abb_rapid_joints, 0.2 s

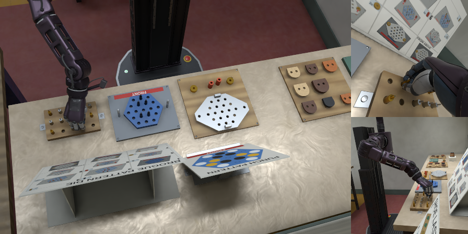R joints 74 83 -103 102 33 -40 78, 463 -442 836, 9 -4 -100, 91 -40 9, 3, tips 13 31 104, 20 47 105, 5 45 105, -9 34 55, -18 33 49. Torso joints 646. Base. Camera 964 -362 1908, -38 20 -90, 29 95 9
MoveAbsJ [73.8,82.8,-103.3,102.1,32.6,-40.4,77.9], vmax, fine, tool0;
g_MoveTo 2.8;
Set_thumb [12.8,30.9,104.2];
Set_index [19.7,47.5,105.2];
Set_middle [5.1,45.2,105.1];
Set_ring [-8.7,34.2,54.7];
Set_little [-17.7,32.6,49.4];
Set_torso [646.1];
Set_base [0.0,0.0,0.0];

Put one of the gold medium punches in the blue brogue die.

g_MoveTo 0.0;
Set_thumb [13.7,41.9,100.7];
Set_index [19.1,43.3,103.6];
Set_middle [5.0,41.2,103.2];
Set_ring [-8.7,34.2,53.1];
Set_little [-17.2,32.6,48.2];
Set_base [0.1,0.1,0.0];
